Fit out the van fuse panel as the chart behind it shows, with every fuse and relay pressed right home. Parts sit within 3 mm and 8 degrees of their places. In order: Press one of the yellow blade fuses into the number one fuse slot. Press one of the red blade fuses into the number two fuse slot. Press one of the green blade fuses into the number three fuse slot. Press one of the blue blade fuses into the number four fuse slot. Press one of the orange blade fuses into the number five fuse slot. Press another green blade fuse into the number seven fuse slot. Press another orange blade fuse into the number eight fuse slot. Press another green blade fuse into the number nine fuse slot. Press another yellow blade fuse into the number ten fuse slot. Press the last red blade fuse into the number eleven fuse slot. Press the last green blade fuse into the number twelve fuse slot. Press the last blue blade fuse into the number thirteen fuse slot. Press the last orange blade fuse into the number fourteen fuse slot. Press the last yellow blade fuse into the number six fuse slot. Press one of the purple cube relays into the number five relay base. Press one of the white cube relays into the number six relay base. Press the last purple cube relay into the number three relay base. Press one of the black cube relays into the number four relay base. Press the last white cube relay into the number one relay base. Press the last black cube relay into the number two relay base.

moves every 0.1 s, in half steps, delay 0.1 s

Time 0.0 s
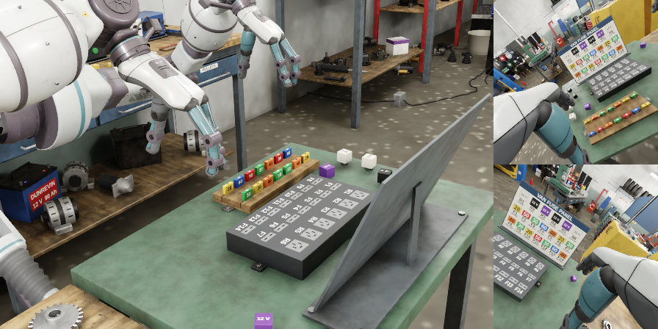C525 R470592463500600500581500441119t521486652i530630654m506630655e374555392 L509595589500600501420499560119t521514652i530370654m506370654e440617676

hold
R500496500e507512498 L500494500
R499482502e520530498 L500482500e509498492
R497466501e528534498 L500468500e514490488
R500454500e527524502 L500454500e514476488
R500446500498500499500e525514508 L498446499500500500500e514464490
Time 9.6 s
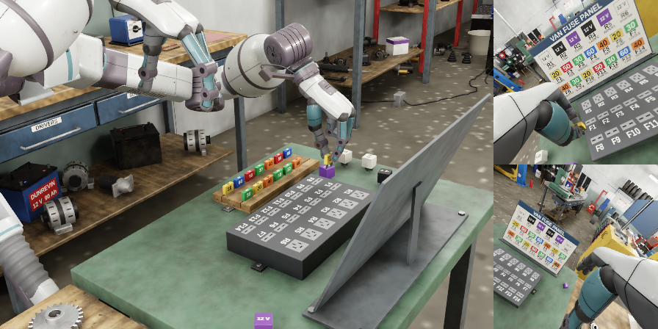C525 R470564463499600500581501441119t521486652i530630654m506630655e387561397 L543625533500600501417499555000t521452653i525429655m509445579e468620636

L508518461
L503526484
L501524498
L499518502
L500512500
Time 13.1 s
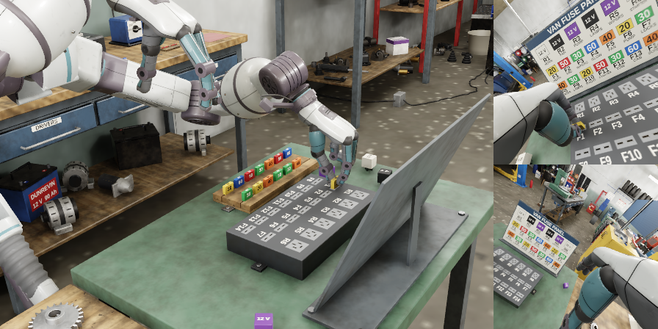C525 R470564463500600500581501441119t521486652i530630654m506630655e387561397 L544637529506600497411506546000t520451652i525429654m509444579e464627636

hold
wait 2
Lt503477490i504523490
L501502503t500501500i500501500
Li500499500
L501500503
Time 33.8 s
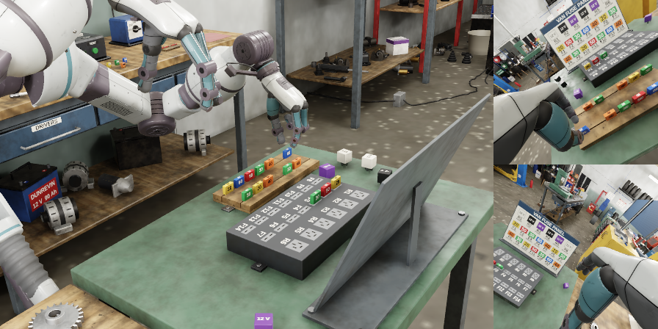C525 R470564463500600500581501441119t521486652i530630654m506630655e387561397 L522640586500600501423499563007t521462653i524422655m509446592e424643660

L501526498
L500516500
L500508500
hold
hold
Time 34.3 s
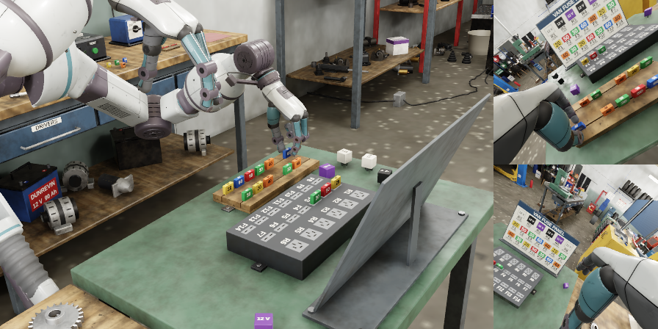C525 R470564463500600500581501441119t521486652i530630654m506630655e387561397 L522643586500600501422499563007t521462653i524422655m509446592e422644660

Lt500499500
L498500499t500495500i500504500
Lt500495500
Lt500495500i500505500
Lt500495500i501505500
Lt500495500i501505500
Lt500495500i501505500
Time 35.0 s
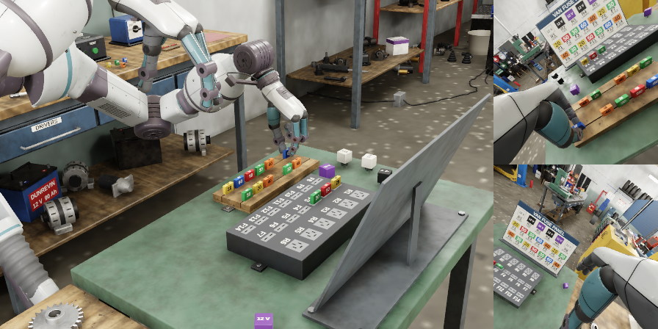C525 R470564463500600500581501441119t521486652i530630654m506630655e387561397 L522643586500600501422499563000t521455654i524428655m509446592e422644660

Lt500496498i500504498
Lt501490496i501510496m500500497
Lt502484494i503516494m500501496
hold
L500486500m500500496
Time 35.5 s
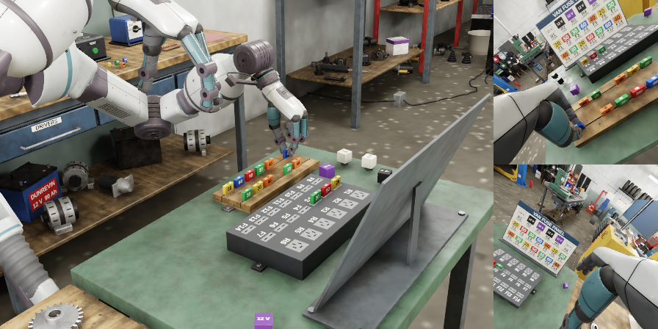C525 R470564463500600500581501441119t521486652i530630654m506630655e387561397 L522643586500600501422499563000t521454653i525430655m509447589e422644660

L500466500m500500496
L499442496i502515494m500500496
L500426487500498500500m500500496
L501430463500496500500
L503446432499496502500m500500496
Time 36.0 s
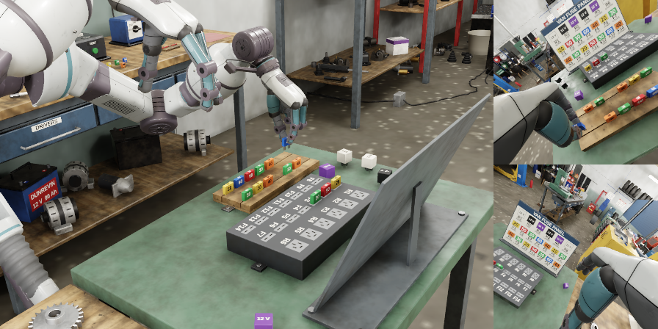C525 R470564463500600500581500441119t521486652i530630654m506630655e387561397 L522630584501600501422500562000t521454653i525430655m509447583e430637661

L502470406499496502500
L504488394498496499500t504485495m500499498e562462482
L503498390498496499500e562466476
L504500388498496499500m500498499e567464468
L503500392498496499500e565460468
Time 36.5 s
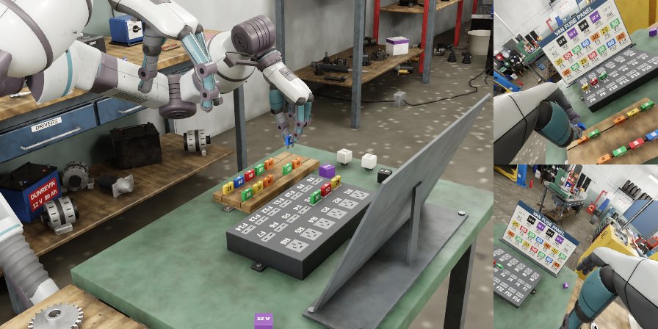C525 R470564463499600500581501441119t521486652i530630654m506630655e387561397 L523625559500600502419499559000t521453653i525430655m509446580e448625656

L501500398496496499500e561464465
L501500404e555486450
L501500404496498499500e554512429
L504500401496496499500e551530411
L504500394498496499500e552532401
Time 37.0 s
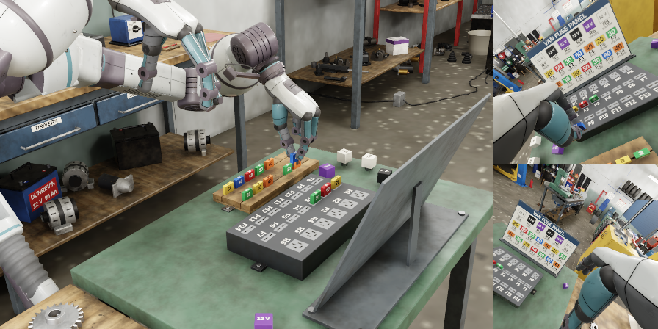C525 R470564463500600500581500441119t521486652i530630654m506630655e387561397 L523625534500600501417500556000t521453653i525430655m509445579e464623640

L503500392499496497500e550520400
L501500398499496497500e543518404
L501504410
L501514435498498499500
L502522461
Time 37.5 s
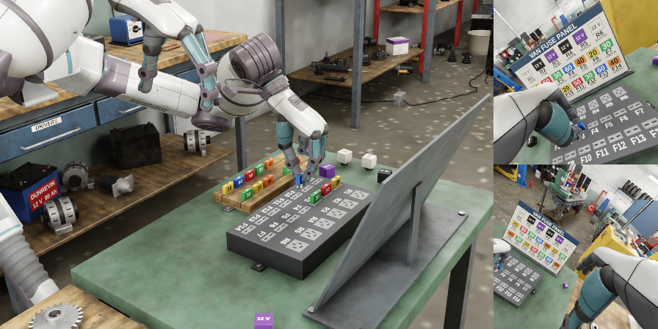C525 R470564463499600500581501441119t521486652i530630654m506630655e387561397 L524626508501600500415500553000t521453653i525430655m509445579e474628617

L499526483
L499526496
L499520502
L499512502
L500506500
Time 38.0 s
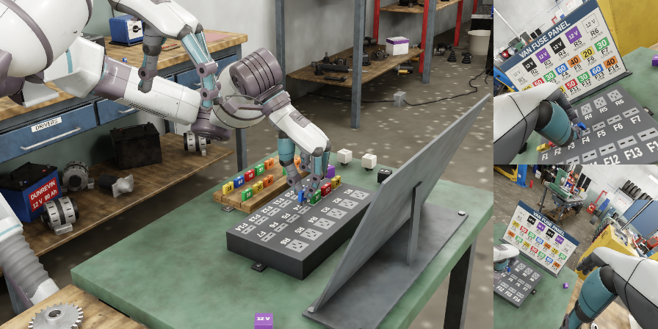C525 R470564463500600500581501441119t521486652i530630654m506630655e387561397 L524632505501600500415501552000t521453653i525430655m509445579e473631616

hold
hold
Lt505485495
hold
L499504502499496496500
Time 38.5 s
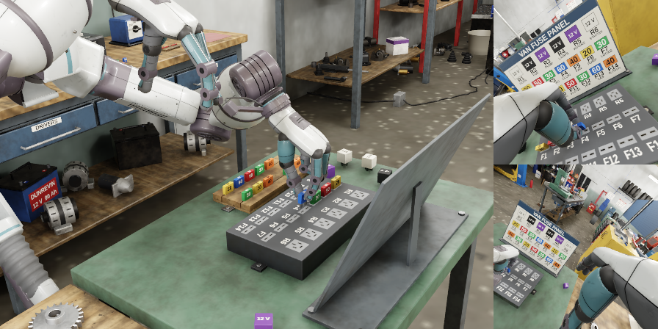C525 R470564463500600500581501441119t521486652i530630654m506630655e387561397 L525632505501600500415501552000t522454653i525430655m509445579e472631616

L499508502498494493500
L500510500
L502508501
L504510501
L504510501
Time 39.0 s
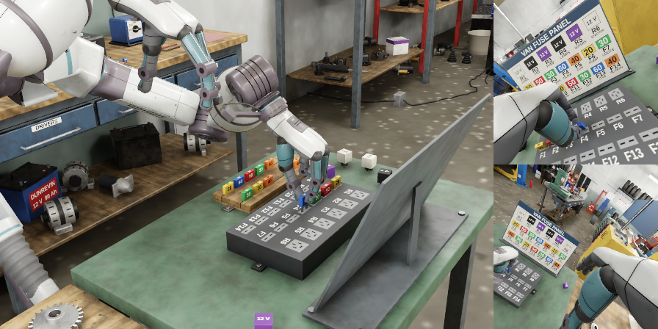C525 R470564463500600500581501441119t521486652i530630654m506630655e387561397 L525635505504600499414504550000t522454653i525430655m509445579e471632617

L502510501
L498510499
hold
hold
hold
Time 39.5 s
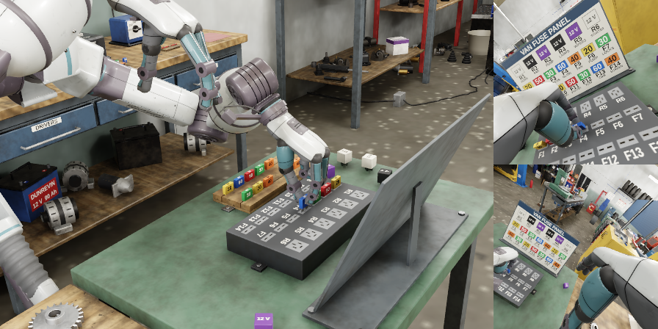C525 R470564463500600500581500441119t521486652i530630654m506630655e387561397 L525635505504600499414504550000t522453653i525430655m509445579e471633618

L500514500t506474489i504525489m500500501
L500522500t508460479i507539478
L500528500t509457477i509542476
L500530500i509543475m500500499
L500536500t507458477
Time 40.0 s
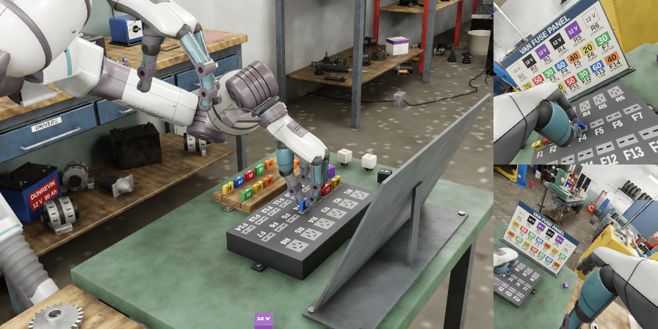C525 R469564463500600500581500441119t521486652i530630654m506630655e387561397 L525637505505600498414505550000t521451652i524430654m509445580e470634618

L502542501i509543475
L502536501
L502534501
L503522499
L504510499
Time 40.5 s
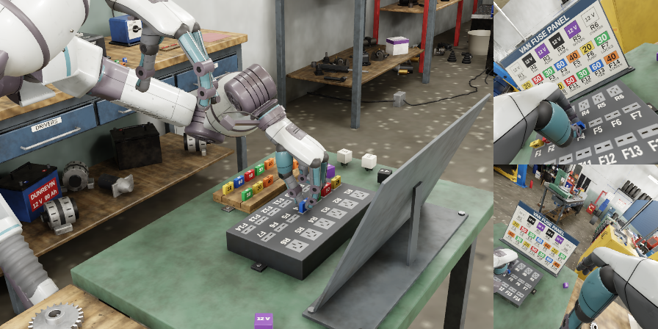C525 R469564463500600500581500441119t521486652i530630654m506630655e387562397 L525638505505600498414505550000t521451652i525430654m509445579e469634619

L502504501
L502498501
L502498501
hold
hold
Lt503477491i504523490
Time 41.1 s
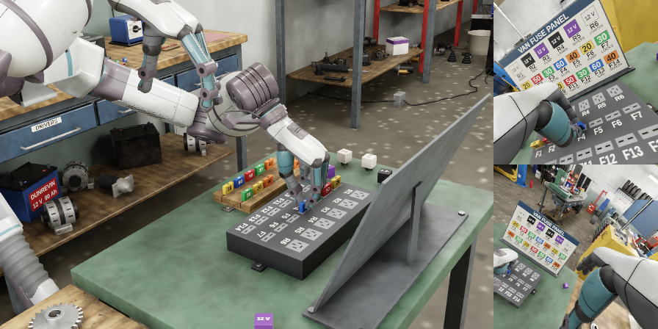C525 R470564463500600500581501441119t521486652i530630654m506630655e387561397 L525638505504600499414504550000t521452652i525430655m509445579e470634618

L502500501t500501500i500501500
Li499500500
L500496500i499499500
L500482500t500499499
L499464504t500500499i500499499
L495458523500502500500t500504499i499496499m500500501
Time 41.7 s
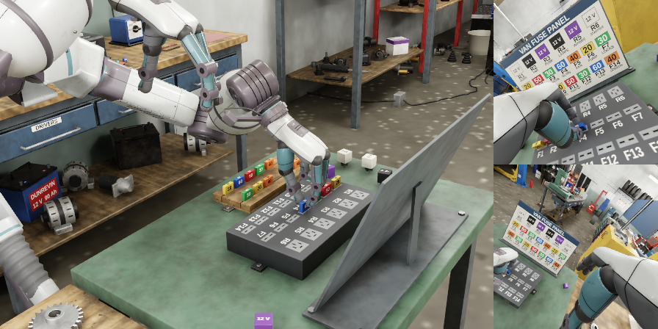C525 R470564463500600500581501441119t521486652i530630654m506630655e387561397 L525634505504600499414504550000t521454652i525428655m509445579e471632617

L489466549502504501500t500507501i499494500m500501506
L484482577501504503500m500501508
L479494594501506503500m500501505e466456607
L479502600501506503500m500502505e457448618
L480502596501506503500t500501500m500501505e451444615
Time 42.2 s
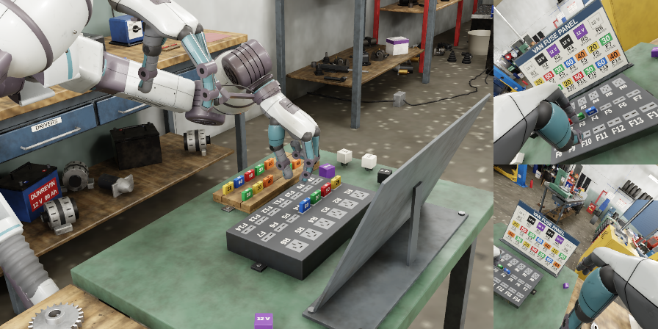C525 R470564463500600500581501441119t521486652i530630654m506630655e387561397 L520629524503600500416503554006t521461653i524423655m509446586e465623639

L481504588501506503500m500501504e449448601
L482502576m500500503e450466581
L484502572501504503500m499499502e445512550
L481502580501506503500e433570521
L481504593501506503500m500499502e422596507
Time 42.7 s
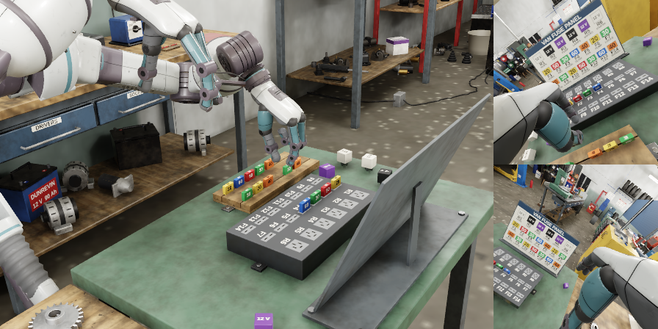C525 R470564463500600500581500441119t521486652i530630654m506630655e387561397 L515629545502600500419502558006t521461653i524423655m508447592e449622657

L478506602503504503500m500499501e420578515
L478504604503504503500i499500500e421550524
L481520588503506503500e426540521
L485538567503506503500
L492548539
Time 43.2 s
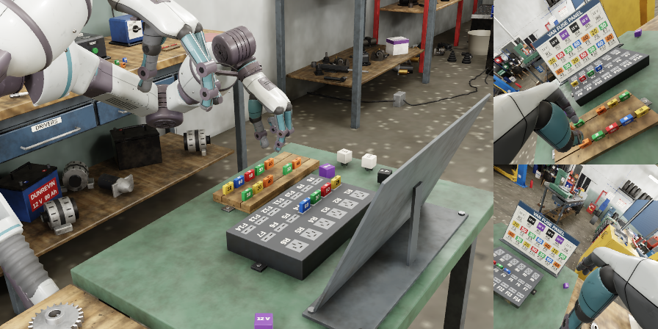C525 R470564463500600500581500441119t521486652i530630654m506630655e387561397 L509633569500600500422500563007t521461653i523422655m508446593e428638661

L497546516504502501500
L499538502
L501530498
L500522500
L500514500
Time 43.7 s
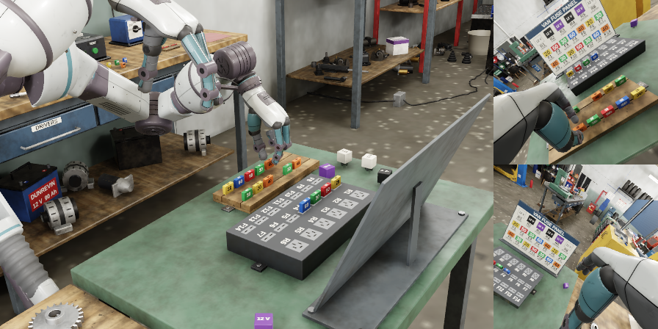C525 R470564463500600500581501441119t521486652i530630654m506630655e387561397 L509642571500600502423499563007t521461653i523422655m508446593e423642661

L500508500
hold
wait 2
Lt500499500i500502500
Lt500496500i500504500
L498500499i500504500
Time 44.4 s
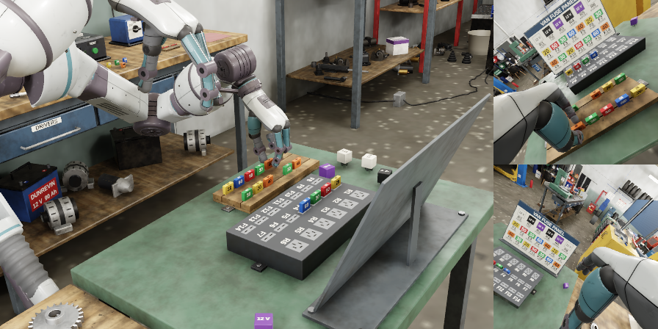C525 R470564463500600500581501441119t521486652i530630654m506630655e387561397 L509643571500600502423499563005t521460653i524424655m508446593e422643661

Li500505500
Lt500497500i500505500
Lt500497500i500505500
Li500505500
Lt500499500i500503499
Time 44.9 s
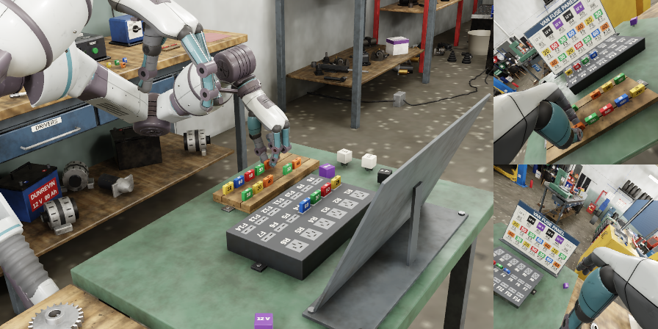C525 R470564463500600500581501441119t521486652i530630654m506630655e387561397 L509643571500600502423499563000t521456653i524430656m508446593e422643661

Lt501493498i502508497m500500498
Lt502487496i503514495m500501496
L500492500t502485495i503515494
L500474500t501485495i502516494m500500496
L501450498m500500496
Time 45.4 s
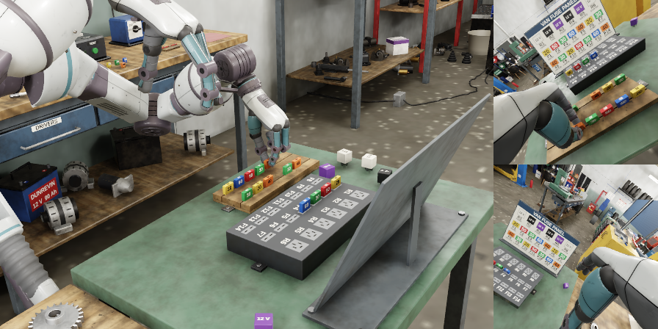C525 R470564463500600500581501441119t521486652i530630654m506630655e387561397 L509641571500600502423499563000t521455653i525431655m508446589e423642661

L500430492500498500500t502485495m500500496
L503424471500496500500m500500496
L507440437498494499500
L512464409498494499500m500500496
L511486397e584444474
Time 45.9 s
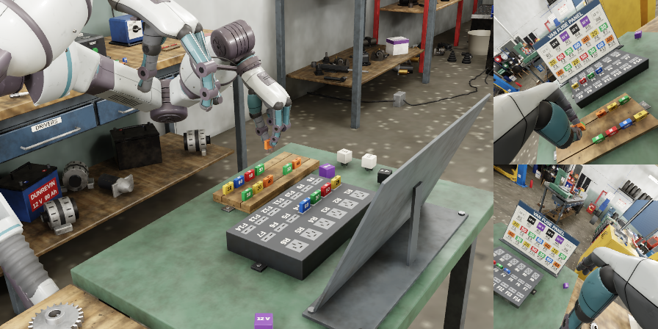C525 R470564463500600500581500441119t521486652i530630654m506630655e387561397 L511625556500600501420499560000t520454652i525431655m508446582e440629660

L511496397498496499500m500499497e581432477
L510500409498496499500e570438476
L508498421498496499500
L508500423496498499500m500499498e551490451
L509502419496498499500e549512438
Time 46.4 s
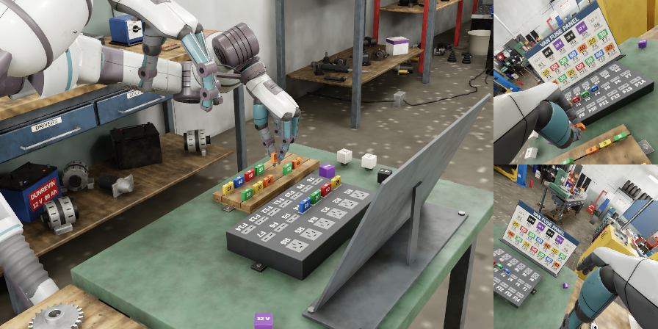C525 R470564463500600500581500441119t521486652i530630654m506630655e387561397 L514625535501600502418500557000t520454652i525431655m508444579e459616651

L509502417496496499500
L510502409498496499500
L511498399499496497500
L511498390499496497500
L511500392499496497500
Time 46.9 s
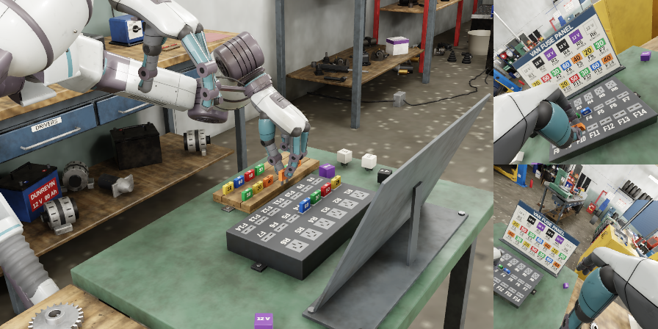C525 R470564463499600500581501441119t521486652i530630654m506630655e387561397 L516625512501600500416501554000t520454652i525431655m508444578e472626624

L508506408499496497500t505486495
L506514435499496497500
L503522463
L500528485
L499526497
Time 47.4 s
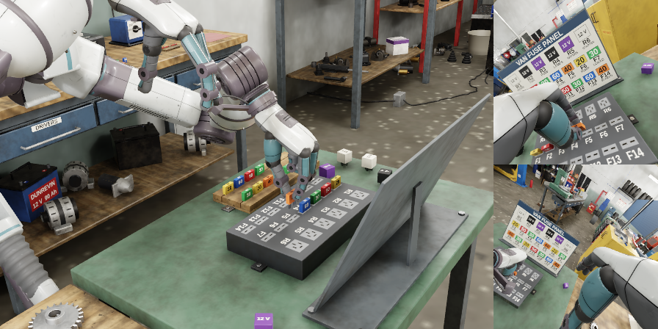C525 R470564463500600500581501441119t521486652i530630654m506630655e387561397 L518630497502600500414501552000t521455652i525431655m508444578e475631609

L500520500
L500512500
L500506500
hold
hold
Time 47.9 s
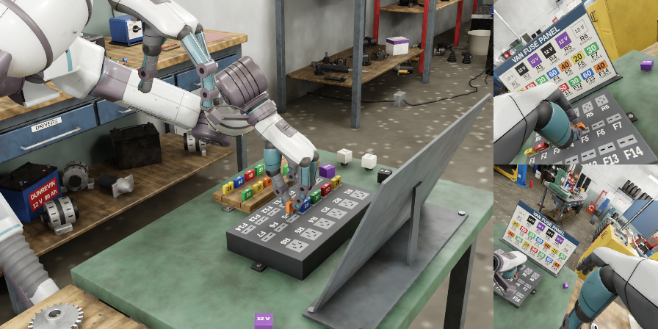C525 R470564463500600500581501441119t521486652i530630654m506630655e387561397 L518633496502600500414502552000t521455652i525431655m508444578e474632610

L502502501497500501500
L503504499497498503500
L503506499497498503500
L503506499
L502506501
L504506501
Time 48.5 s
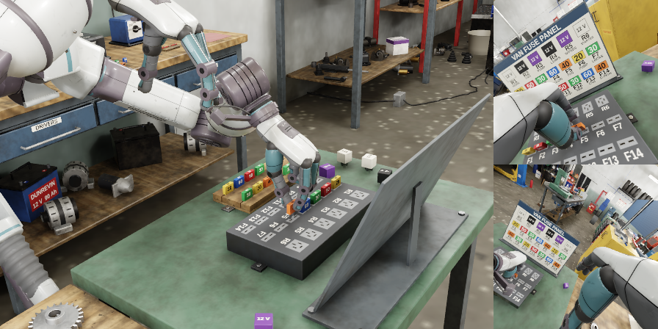C525 R470564463500600500581501441119t521486652i530630654m506630655e387561397 L518634496501600498414501551000t521455652i525431655m508444578e473633610

L504508499
L503508499
L500510500
L497512501
hold
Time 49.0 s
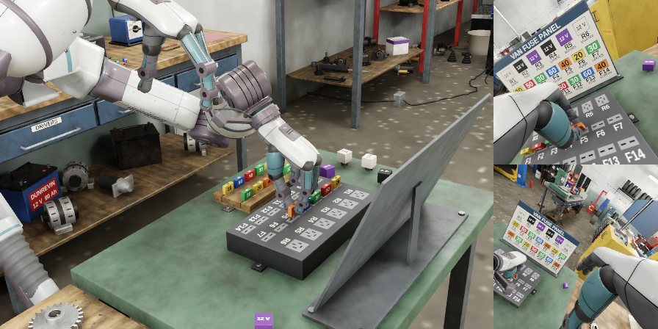C525 R470564463500600500581500441119t521486652i530630654m506630655e387561397 L519635496501600498414502551000t521454652i525431655m508444578e473634611

hold
hold
L500516500t506475490i505526488m500500502
L500524500t508461481i509540478
L500530500t509458478i510543474m500500501
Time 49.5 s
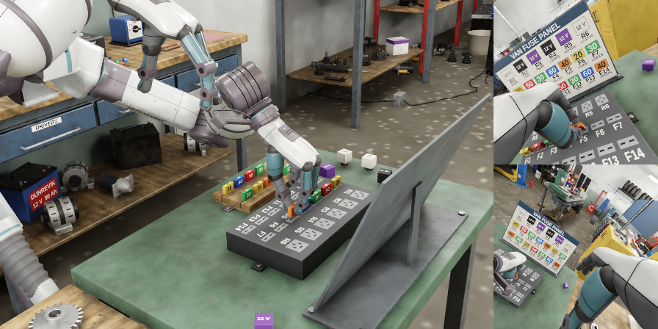C525 R470564463500600500581500441119t521486652i530630654m506630655e387561397 L519636496501600498414502551000t521454652i525432655m508444579e472634611

L500532500t509458478
L500538500t507458478m500500499
L500544500
hold
hold
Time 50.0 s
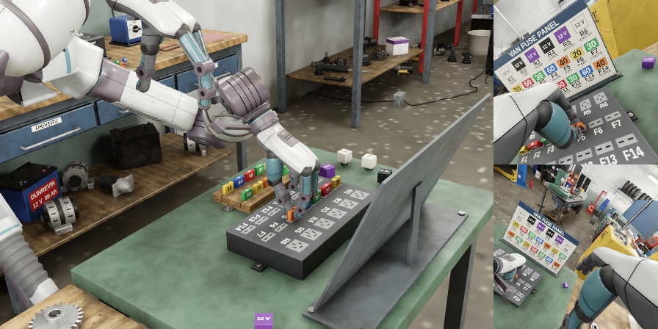C525 R469564463500600500581500441119t521486652i530630654m506630655e387561397 L518638496502600497414503551000t520453651i525432654m508444579e471635612

L502524501
L502512501
L502504501
L502500501
L502498501
